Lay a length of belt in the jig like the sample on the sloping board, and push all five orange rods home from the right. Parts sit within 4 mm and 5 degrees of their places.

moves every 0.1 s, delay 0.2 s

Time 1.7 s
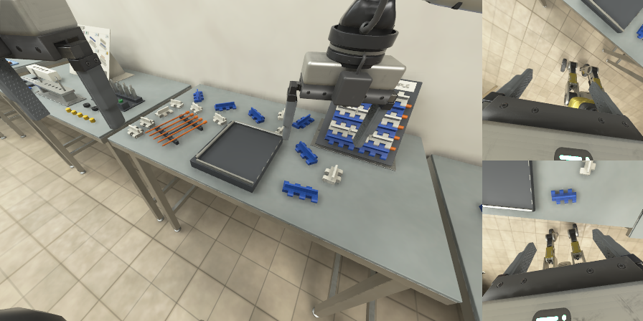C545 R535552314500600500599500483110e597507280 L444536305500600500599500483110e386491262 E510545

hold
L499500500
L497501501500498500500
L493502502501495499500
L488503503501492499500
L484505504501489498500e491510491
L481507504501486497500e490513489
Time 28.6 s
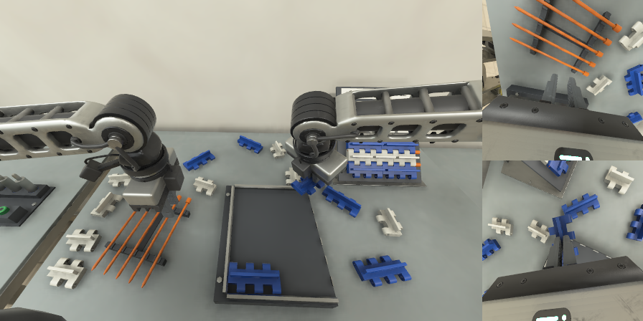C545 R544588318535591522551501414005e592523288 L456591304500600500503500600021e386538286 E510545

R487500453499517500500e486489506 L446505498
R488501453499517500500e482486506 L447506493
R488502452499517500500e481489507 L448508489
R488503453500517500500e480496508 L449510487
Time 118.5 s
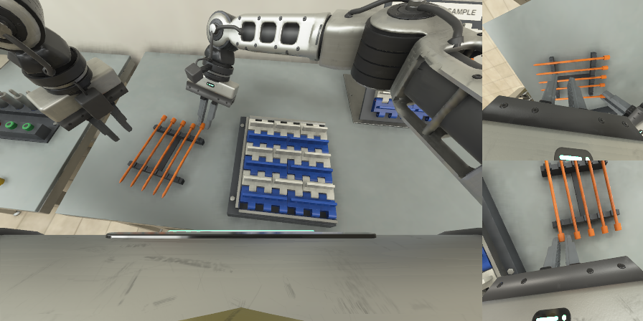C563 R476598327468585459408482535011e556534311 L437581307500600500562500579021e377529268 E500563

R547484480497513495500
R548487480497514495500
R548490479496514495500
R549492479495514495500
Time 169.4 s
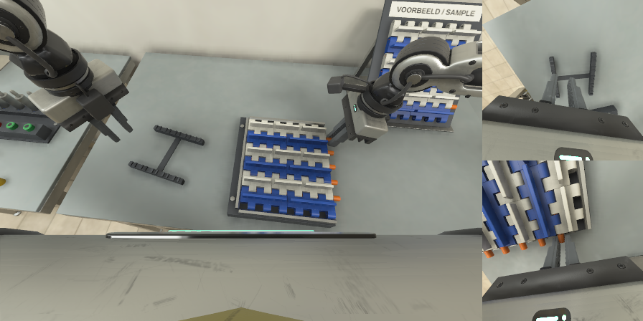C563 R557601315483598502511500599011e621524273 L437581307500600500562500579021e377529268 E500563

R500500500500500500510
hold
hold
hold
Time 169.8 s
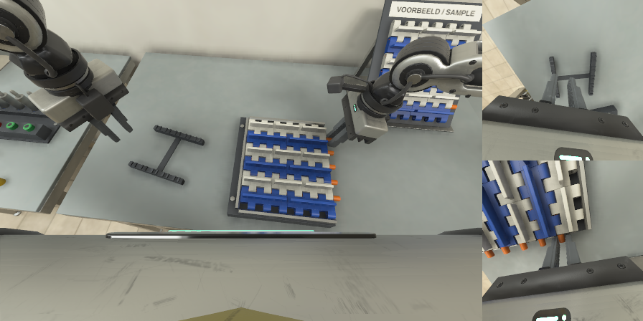C563 R557601315483598502511500599021e621524273 L437581307500600500562500579021e377529268 E500563

R500498500
R501493500
R501484500
R502475499
R509470495
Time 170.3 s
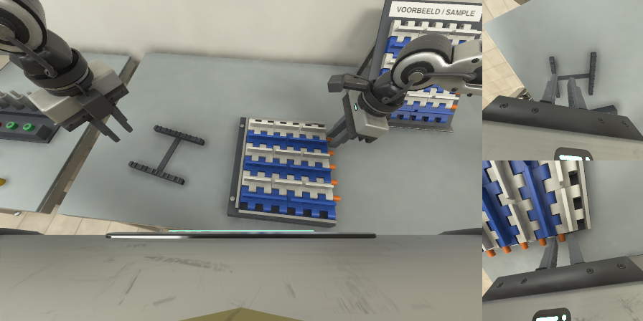C563 R557598315483598502511500599021e622523272 L437581307500600500562500579021e377529268 E500563

R520469490
R528474485
R532481483
R529487485
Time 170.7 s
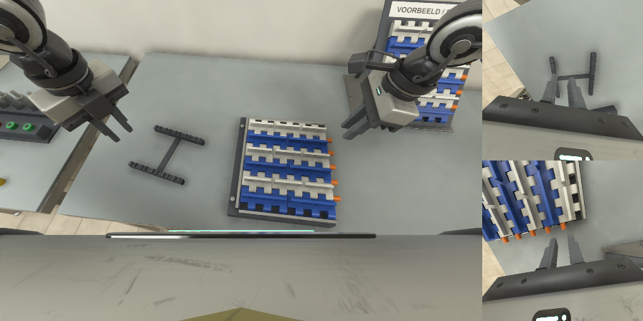C563 R563585312483598502511500599021e626522260 L437581307500600500562500579021e377529268 E500563

R523493488
R516498493
R508501497
R503501499500500500500
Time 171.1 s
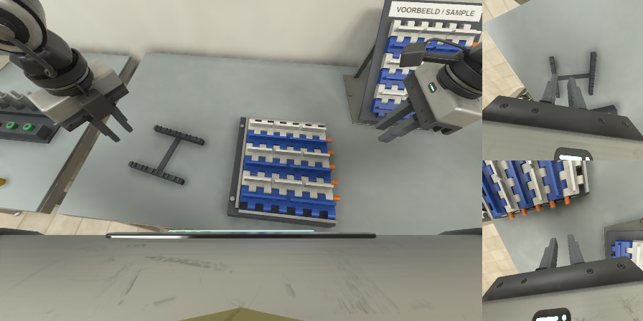C563 R575581306482598502511500599021e629525248 L437581307500600500562500579021e377529268 E500563

hold
hold
hold
hold
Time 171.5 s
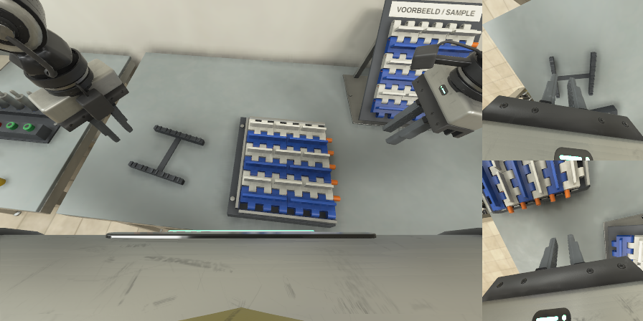C563 R576581306482598502511500599021e629525247 L437581307500600500562500579021e377529268 E500563

hold
hold
hold
hold
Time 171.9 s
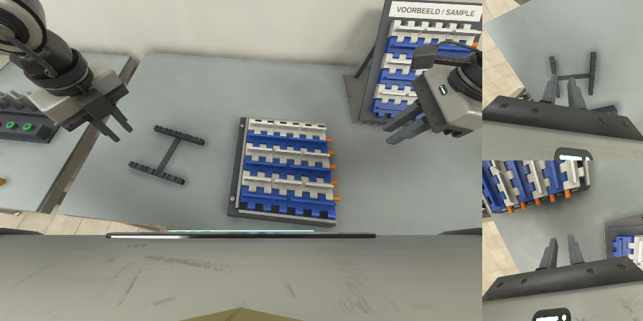C563 R576581306482598502511500599021e629525247 L437581307500600500562500579021e377529268 E500563

hold
hold
hold
hold
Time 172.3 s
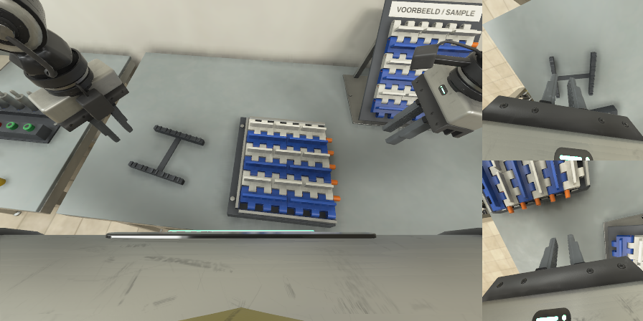C563 R576581306482598502511500599021e629525247 L437581307500600500562500579021e377529268 E500563

done
